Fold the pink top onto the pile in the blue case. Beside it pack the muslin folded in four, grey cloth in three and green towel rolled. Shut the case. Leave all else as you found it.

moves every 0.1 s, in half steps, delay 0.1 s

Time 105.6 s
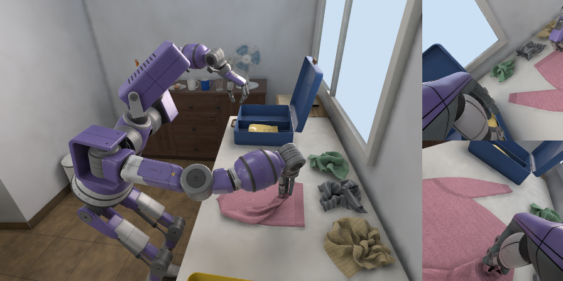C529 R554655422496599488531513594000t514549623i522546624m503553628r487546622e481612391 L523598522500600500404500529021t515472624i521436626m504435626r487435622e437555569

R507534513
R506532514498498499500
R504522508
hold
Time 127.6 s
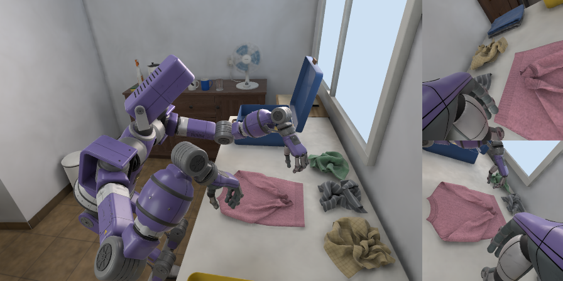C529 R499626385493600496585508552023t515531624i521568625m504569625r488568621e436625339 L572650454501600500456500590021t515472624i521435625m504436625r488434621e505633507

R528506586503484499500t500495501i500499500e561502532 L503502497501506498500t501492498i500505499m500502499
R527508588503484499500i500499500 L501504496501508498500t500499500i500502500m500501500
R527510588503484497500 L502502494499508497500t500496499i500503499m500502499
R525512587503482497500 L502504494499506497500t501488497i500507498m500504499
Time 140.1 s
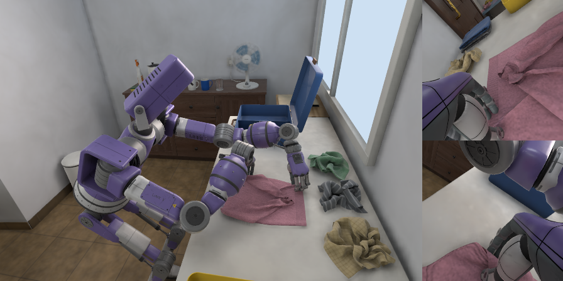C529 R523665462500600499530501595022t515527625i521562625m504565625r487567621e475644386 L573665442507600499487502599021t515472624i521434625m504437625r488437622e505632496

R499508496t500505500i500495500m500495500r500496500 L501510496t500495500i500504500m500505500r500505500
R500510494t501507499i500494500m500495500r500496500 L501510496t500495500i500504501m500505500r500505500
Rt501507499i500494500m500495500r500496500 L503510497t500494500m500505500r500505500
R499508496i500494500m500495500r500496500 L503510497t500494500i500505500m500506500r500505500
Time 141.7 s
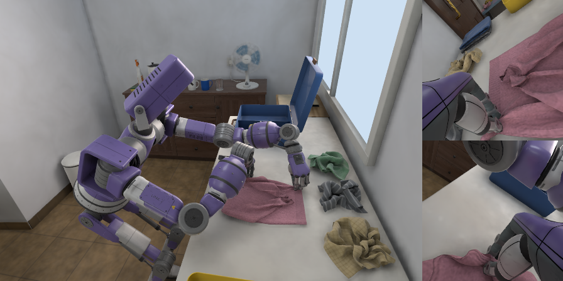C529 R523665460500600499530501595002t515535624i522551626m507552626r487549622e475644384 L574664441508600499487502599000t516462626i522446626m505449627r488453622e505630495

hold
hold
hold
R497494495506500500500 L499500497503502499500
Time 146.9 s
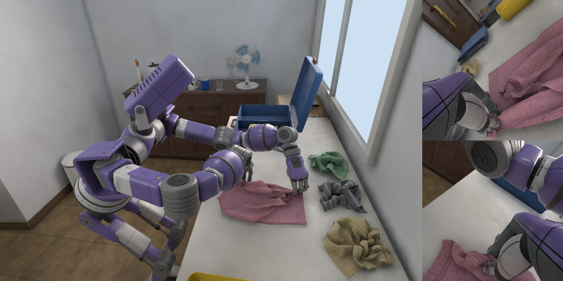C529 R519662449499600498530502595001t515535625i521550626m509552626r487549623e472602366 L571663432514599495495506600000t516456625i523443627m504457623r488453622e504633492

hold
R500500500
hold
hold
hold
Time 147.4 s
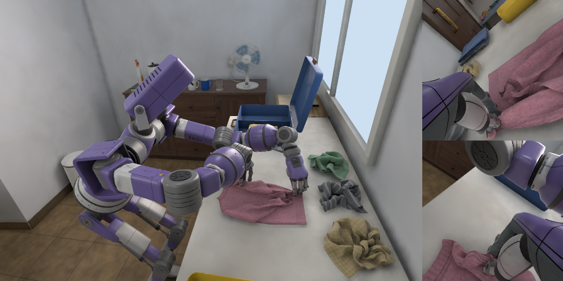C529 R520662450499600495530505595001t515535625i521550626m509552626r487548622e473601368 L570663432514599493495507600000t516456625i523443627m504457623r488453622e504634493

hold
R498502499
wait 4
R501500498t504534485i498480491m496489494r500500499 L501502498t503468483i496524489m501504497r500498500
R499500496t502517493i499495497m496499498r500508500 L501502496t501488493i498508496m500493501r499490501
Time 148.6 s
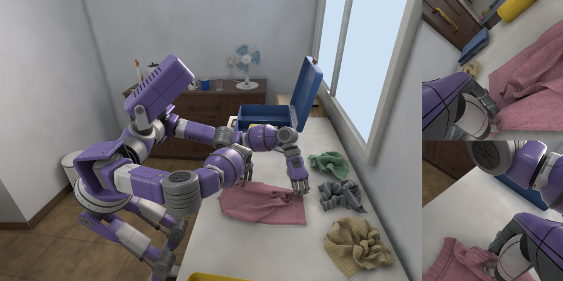C529 R519662449499600495530505595014t515533624i521560626m505562626r487562622e473601368 L571663431514599493495507600009t516463624i521437626m504443624r487439622e504633492

R500500494t500497500i500502499m500502500 L502500494t500504501m500494501
R500500494499500502500r500502500 L502500494t500499500i500501500r500497500
R499500496t500501500 L500500494498498499500
R499500496 L500500494
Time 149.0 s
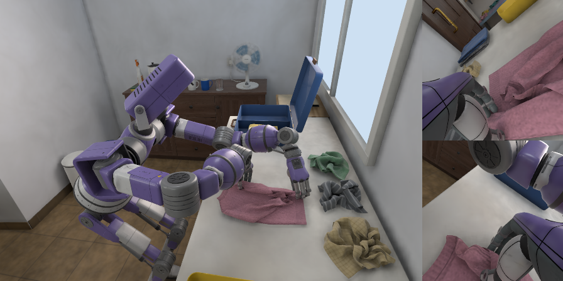C529 R519662447498600495530505595029t515525624i521569626m504569626r488569621e472601367 L571663430514599493495507600029t515476624i521431625m504431626r488431622e503633491

R497500495 L499502496
R499500496 L499500496
R499500496
L501500498
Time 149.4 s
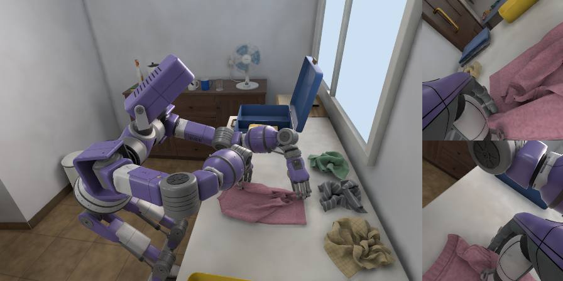C529 R519662446498600495530506595028t515525624i521568626m504569626r488569621e472601366 L571663429514599493494508600028t515475624i521431625m504431626r488431622e503633491

hold
hold
R501500503t500503500i500497500m500497500r500498500 L499500502t500498500i500502500m500503500r500503500
Rt500505500i500494500m500495500r500495500 Lt500495500i500504500m500506500r500505500
R501500503t500505500m500495500 L499500504r500505500
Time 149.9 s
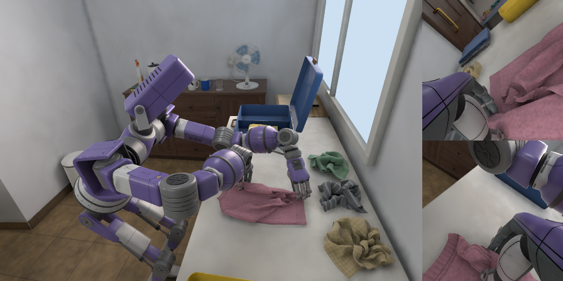C529 R519662446498600495530506595027t515526624i521568626m504568626r488569621e472601366 L571663429514599493494508600028t515475624i521432625m504432626r488432622e503633491

R501500503t500505500i500494500m500494500r500495500 L499500504t500496500i500504500m500506499r500505500
R501500503t500504500i500494500m500494500r500495500 L501502504502500501500t500496500i500504500m500506499r500505500
R501500503t500504500i500494500m500494500r500495500 L501500504i500504500m500505500r500505500
R501500503t499505500i500494500m500494500r500495500 L499500504t500496500i500504500m500504500r500505500
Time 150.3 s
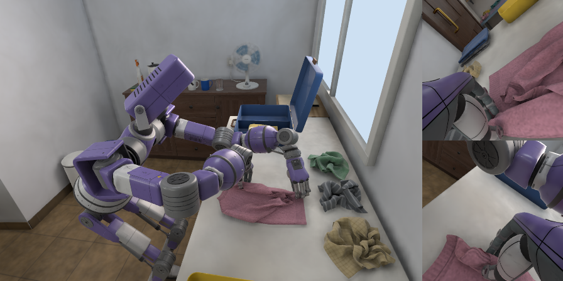C529 R519662447498600495530506595012t516533625i521559626m504560626r487561622e472601367 L571663430514599493494507600014t515468624i521438625m504441625r488440622e503633491

R501500504t499505500i500494500m500494500r500495500 Lt500496500i500505500m500505500r500505500
R501502504t500505500i500493500m500494500r500495500 L501502504t500496500i500505500m500505500r500505500
Rt500506499i500493498m500493499r500495500 Lt500496500i500505500m500505500r500505500
R501502503t500508499i500492498m500493499r500495500 L501500504t500495500i500505500m500505500r500505500
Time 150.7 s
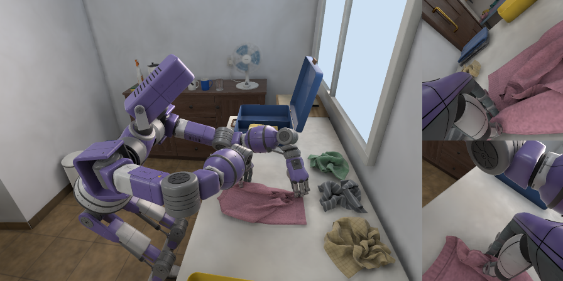C529 R519663448498600495530506595004t515535625i521554626m504554627r487555622e473601367 L570663430514599494494507600004t515464624i521443625m504446625r488446622e503634492

R501500503t500510497i500494498m500496498r500493500 L499500504t500495500i500506500m500505500r500505500
R501500503t502525491i499485494m500492495r500494500 Lt500494499i500506499m500506499r500505500
R501500503503500499500t504538482i497478490m501487493 L499502502500502500500t500492499i500508498m500505499
Rt505543479i496477489m501486493 Lt501488497m500504498
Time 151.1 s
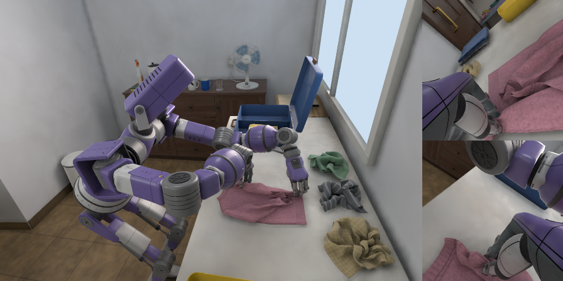C529 R519663448498600495530505595002t515534626i523550625m503552626r487548622e473602367 L570663431514599494494507600001t515464626i521447626m504450627r488452622e503634492

R500502500500500500500 Lt503474490i499515494m501508495
Lt504461481i498523490m502513493
Rt505543478i496476488m504486493 Lt505459478i497524488m502514492
R500500500
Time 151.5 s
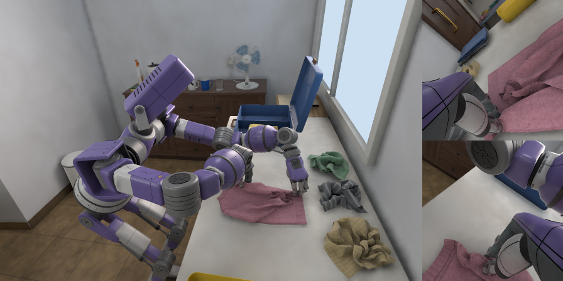C529 R519663448498600495530505595000t515536626i522551626m501551626r487547622e473602367 L570663431514599493495507600000t515462625i521447626m502452626r488453622e503634492

R499498502 L501500503t505460479i498525488
R500496506 L502498507
R503496511 L502496513
R504496514e507488513 L505496518500498500500
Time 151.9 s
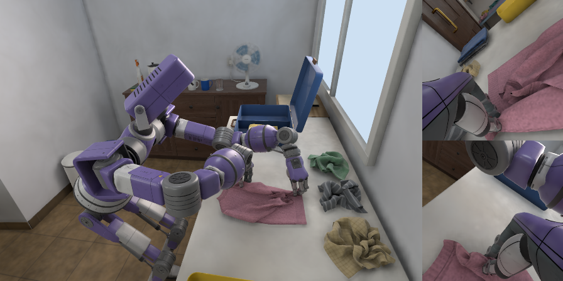C529 R519662449498600495530505595001t515536626i522551626m503552627r487548622e473601368 L570663432514599493495507600000t515461625i521447627m502452626r488453622e504634493

R505496518e508490515 L505496523
R504498520 L505498523
R504502520 L505500523
R502506513 L503506518
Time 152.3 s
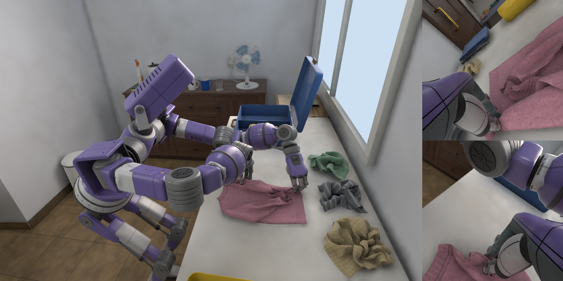C529 R520662453498600495530505595001t515536626i522551626m503552627r487548622e475600372 L571662436514599494494507600000t515460625i521447627m503452626r488453622e504634496

R503504511 L502504513
hold
hold
hold
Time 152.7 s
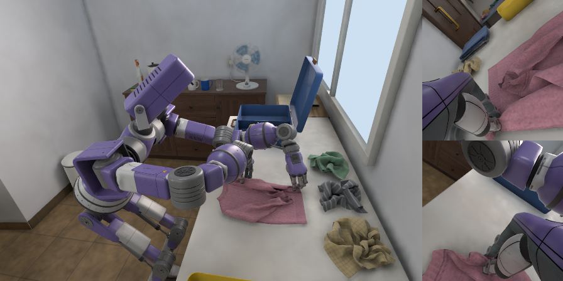C529 R521662455498600495530505595001t515536626i522551626m503552627r487548622e476601373 L572663439514599494494507600000t515460625i521447627m503452626r488453622e504635497

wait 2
R499502497t504537482i497480490m501489493r500502500 L501500496t504466483i498522490m502509495r500497500
R497502495t502518492i498495497m501501497r500510501 L502500494t502485493i500506497m501497498r499489501
R498500493t500497498i499511499m501515500r500514500 L500500492t500507499i500491499m502485500r499480502
R499500491t500489499i500515500m502512499r500515499 L500500492t500514500i499486500m502483500r499484500
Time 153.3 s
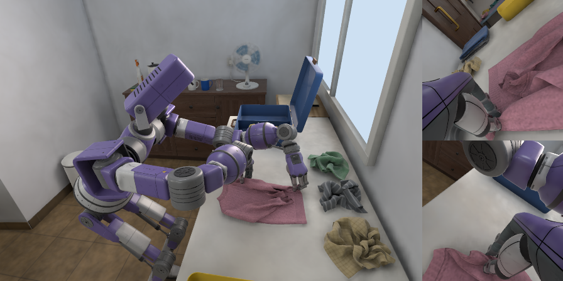C529 R520663454498600495530505595002t515537625i521554626m503555626r487554623e476601372 L572663438514599494494507600000t515460624i522445627m502449625r487446622e504635496

R498500493t500486500i500515499m501512499r500510499 L500500492t500516500i499485499m502485500r501490499
R498500493t500491500i500508499m501505499r500507500 L500500494t500510500i500492499m501493500
R498500493t500498500i500501500m500502500 L500500494t500503500i500499499m500498500
R498500493 L500500492
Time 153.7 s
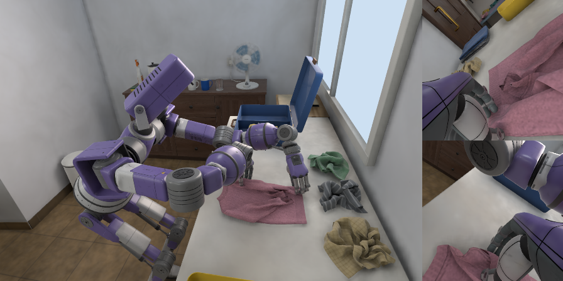C529 R520663452498600495530505595028t515525624i521569625m504568625r487568622e475601371 L572663436514599494494507600028t515475624i521431625m504432625r488432622e504634495

R498500493498500499500t500502500i500501500r500499500 L499500491t500499500
R498500493t501507499i500499499m500499499r500496500 L500500492
Rt501511498i500496499m500497499
Rr500497500
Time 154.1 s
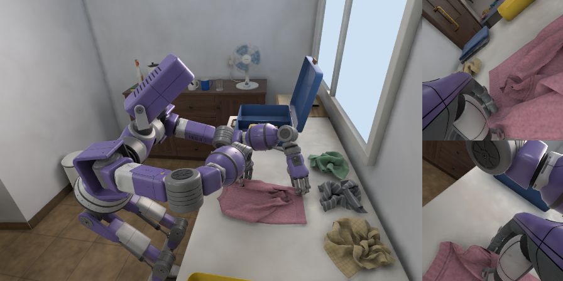C529 R520663451499600494530506595020t516532623i521567625m504566624r487565622e474601370 L572663435514599494494507600026t515474624i521433625m504433625r488432622e504633494

Rt500504499i500498500 Li500499500r500502500
Rt500500501r500498500 Lt500495499i500502500m500501500r500505500
Rt499497501i500501500m500500501 Lt500491498i500504499m500502499
R500494500 L498494499t501490498i500505499m500502499
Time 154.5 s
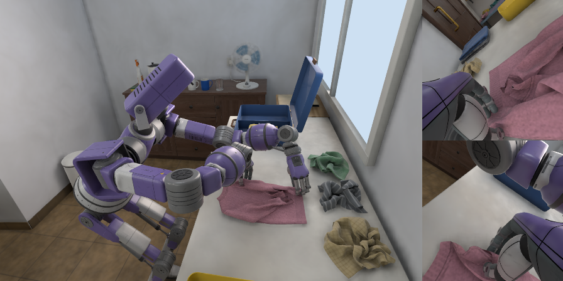C529 R520663451499600494530506595015t516535623i521565625m504565624r487563622e474601370 L572663435514599494494507600021t515470623i521434625m504434625r488436622e504633494

R499472496t500495501i500503501m500502501r500502500 L497474495t500498500i500500499m500499500r500497500
R499448491t500491501i500505501m500505500r500507500e490474491 L498450493t500509502i500493501m500494501r500492500
R495428482502504501500t500489501i500506501m500507500r500510500e480462483 L496430492501500503500t499515502i500490501m500492501r500490500
R493420469502508501500t500491500e472460475 L494424498503496505500i500492501r500492500
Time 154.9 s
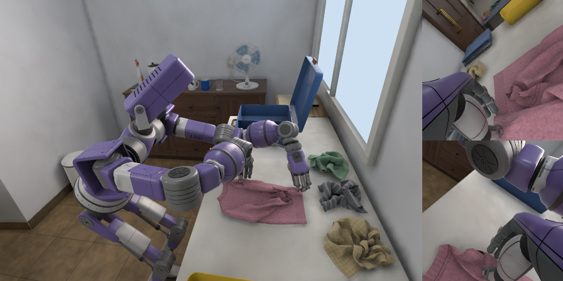C529 R519653449499600495531505595029t515526624i521570626m504570625r487569622e472596368 L572654434513599494494507600029t515474624i521430625m504429625r488430622e505629493

R491424449502514501500t500495500e461462463 L488430511504492508500m500497500
R489436436500516500500 L480442523503490509500t500503500
R490446426500518500500 L473450533503490509500
R489456421499516502500 L470458537503490509500
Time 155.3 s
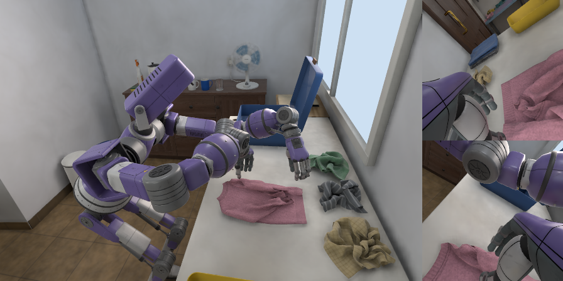C529 R518640439499600496540504592036t515522624i521572626m504572625r487573622e466591362 L568642437508600496489504599039t515480624i521426625m504426625r488425622e506624494

R488462417499516502500 L465464537503490509500e503504545
R489464413500516500500 L460466540503490509500e503504551
R492466412497516501500 L453468542505488510500e500508548
R493470414497516503500 L447472536504488508500
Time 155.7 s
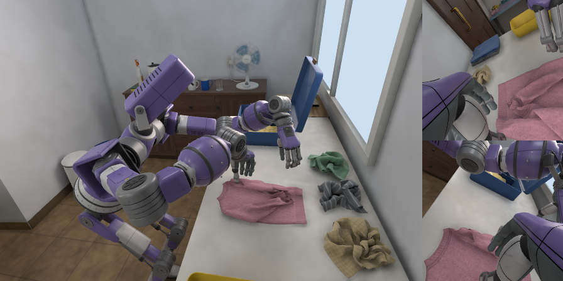C529 R515632419498600496552505586036t515521624i521572626m504572625r487573622e451589349 L559634446502600500480500598040t515481624i521426625m504426625r488425622e507626505

R500472412497516503500e458496474 L440472538505488506500
R505476411495514503500e466494481 L432474537507488504500e494506559
R511476411492512504500e474494488 L425476539507488504500e492490579
R514480416494512505500e485498493 L422482536505488504500e490478587
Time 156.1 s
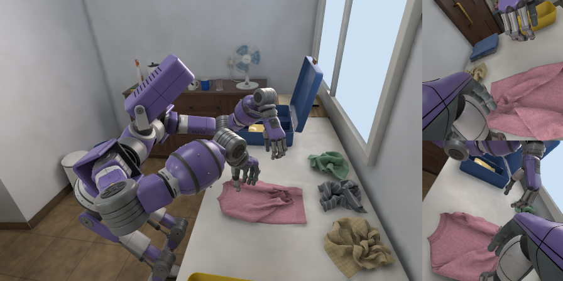C529 R516626400495600493560508579036t515521624i521572626m504572625r487573622e444589345 L545628454499600504471496596040t515481624i521426625m504426625r488425622e505628517

R517484419494512505500e491498495 L418484535505488504500e486474586
R517490426494510505500e494500498 L418488533505490504500e485480567
R517492438495508503500 L431490527503492503500e486484552
R514496454497508501500 L448494519503494503500e487482540
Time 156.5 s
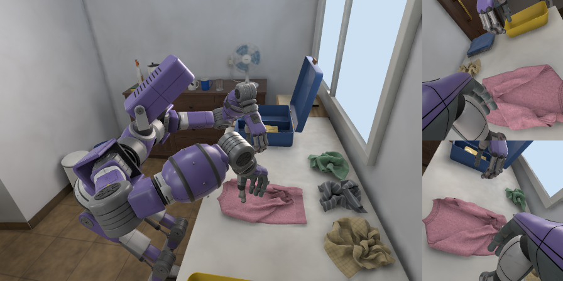C529 R519624384491599491566512574036t515521624i521572626m504572625r487573622e442589344 L529626461498600508464492593040t515481624i521426625m504426625r488425622e502624532

R508498475497504501500 L472496510e493486523
hold
hold
hold
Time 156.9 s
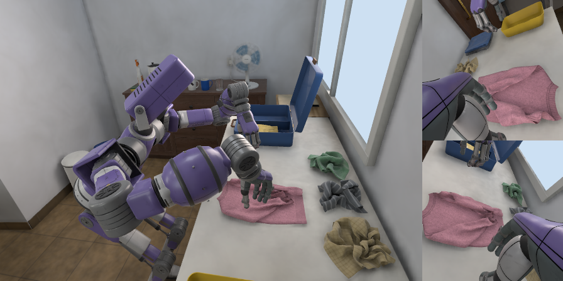C529 R520623381490599490567514573036t515521624i521572626m504572625r487573622e442589344 L525625462497600509462491592040t515481624i521426625m504426625r488425622e501622535

L500500500
hold
R513504506501500498500t500499500i500501499m500501500r500501500 L495502488498502499500t500501500i500499500m500499500r500499500
R534510513503498499500 L487506469498506499500
R554518521503496497500i500501500 L476512449498512499500m500499500
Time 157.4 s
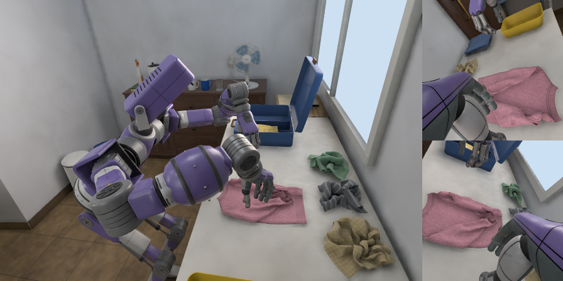C529 R523624383491599491567513574037t515521624i521572625m504573625r487573622e445589346 L524626460497600508464492593041t515481624i521425625m504425625r488425622e502623533

R568526525503494497500 L470516434496518499500
R573532529506494495500 L468522427496520501500
R574538531506494495500 L467528425496520501500
R570542530504494495500e556516543 L470534428494518498500
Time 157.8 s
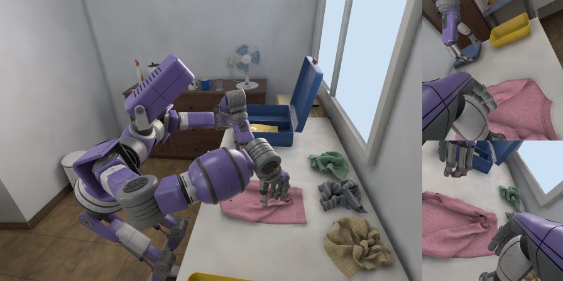C529 R538630388494600494564509577038t515521624i521573625m504573625r487574622e457592353 L517630445498600506477494597042t515482624i521425625m504425625r488424622e504626524

R566546529504492493500 L470538430494520498500
R564550530506492494500 L471544430494522498500
R558554529506492494500 L473546431494522500500
R553558531504494493500 L475550433494520500500
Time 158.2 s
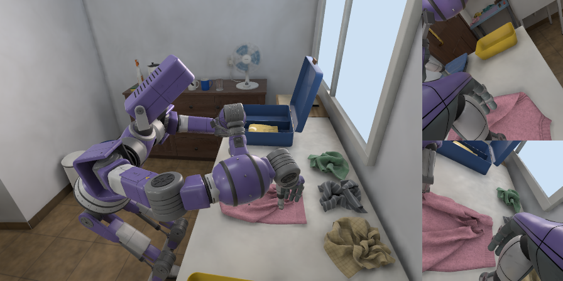C529 R551641395498600498559503581038t515521624i521573625m504573625r487574622e468598362 L512639430500600502492498600042t515482624i521425625m504425625r488424622e505632514

R547558531504494493500 L475552438496520499500
R540566531502492492500 L479560439496522499500
R535570528499494491500 L484566445498520499500
R526564523497496491500e514528521 L486562456500516500500
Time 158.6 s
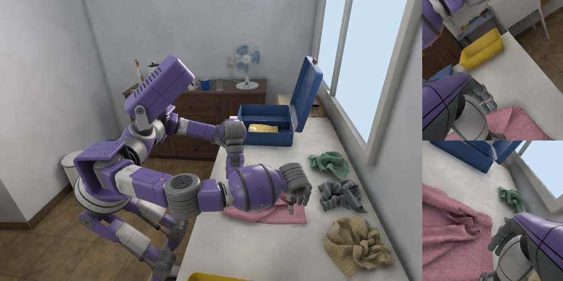C529 R559652401502600500556499583038t515521624i521573625m504573625r487574622e474605369 L508650419500600500505500600042t515482624i521425625m504425625r488424622e504637507

R517552518496496492500 L489550467500512500500
R510532509497498495500 L493532481500508500500
R503516505
L501502498
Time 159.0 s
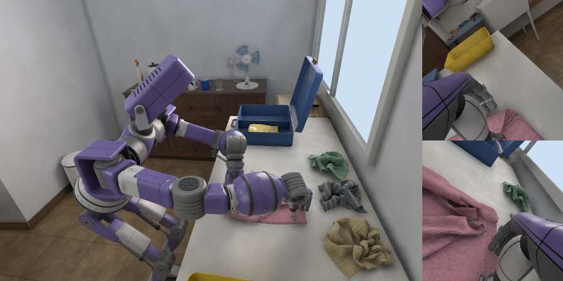C529 R563662404506600498554499584038t515521624i521573625m504573625r487574622e477610373 L506659413500600501513499599042t515482624i521425625m504425625r488424622e502642502

hold
L500500500
Le509480511
Le519452525
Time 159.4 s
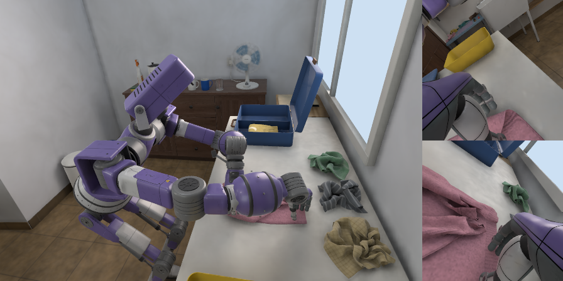C529 R563662404506600498554499584038t515521624i521573625m504573625r487574622e477610372 L506659413500600501513499599042t515482624i521425625m504425625r488424622e502642502

Le522434530
Le519430525
Le516426522
Le513426519
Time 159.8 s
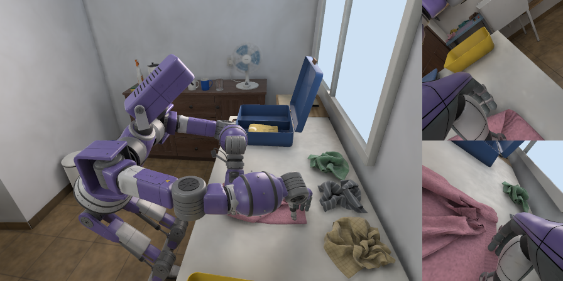C529 R563662404506600498554499584038t515521624i521573625m504573625r487574622e477610372 L506659413500600501513499599042t515482624i521425625m504425625r488424622e506626508

Le509428511
Le505430510
hold
hold
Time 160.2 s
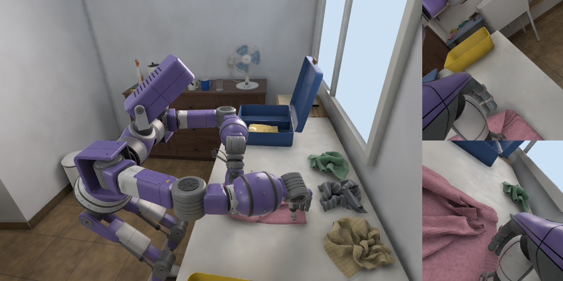C529 R563662404506600498554499584038t515521624i521573625m504573625r487574622e477610372 L506659413500600501513499599042t515482624i521425625m504425625r488424622e508615510

hold
hold
R500504500 L500506500
R500506500 L501512498
R501510498 L501520498e501504498
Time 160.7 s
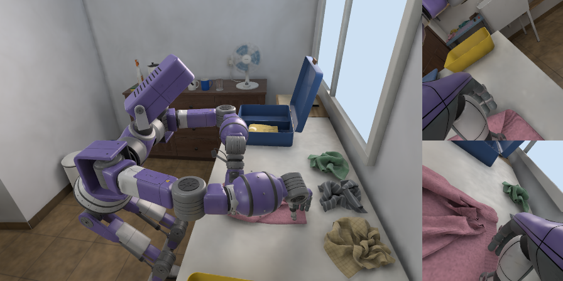C529 R562662404506600498554499584038t515521624i521573625m504573625r487574622e477611372 L506659413500600501513499599042t515482624i521425625m504425625r488424622e508614510

R501510498 L501522496500502500500
R498510499 L501520498
R500506500 L501514498
L500510500
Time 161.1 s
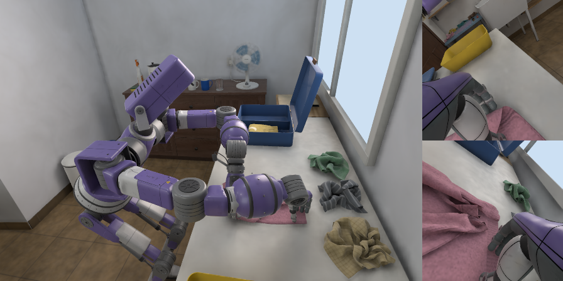C529 R562664404506600498554499584038t515521624i521573625m504573625r487574622e477612372 L506664412500600501514499599042t515482624i521425625m504425625r488424622e508615509

R500502500
L500500500
hold
hold
hold
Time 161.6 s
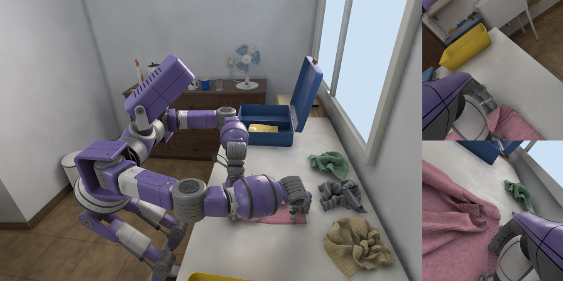C529 R562664404506600498554499584038t515521624i521573625m504573625r487574622e477612372 L506664412500600501514499599042t515482624i521425625m504425625r488424622e508616509

R500504500 L500504500
R500506500 L500506500
R500508500 L500508500
R500508500 L500508500
hold
Ri500501500 Lt501500500
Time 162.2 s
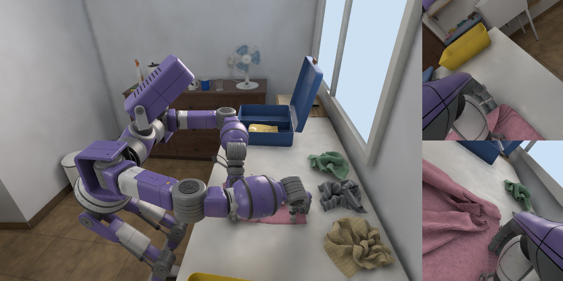C529 R562665404507600498554498584038t515521624i521573625m504573625r487574622e477612372 L506665412500600501514499599042t514482624i521425625m504425625r488424622e508616509

hold
L502508501500500500500
R502508501t500503500i500496500m500496500r500495500 Lt501496500i500504500m500504500r500505500
R503508503t500504500m500495500r500494500 L501506503t501495500m500505500r500506500
R503510503i500495500m500495500r500494500 L503508505i500505500m500505500r500506500
R503510503t500504500i500495500m500495500r500494500 L502508507t500495500i500505500m500505500r500506500
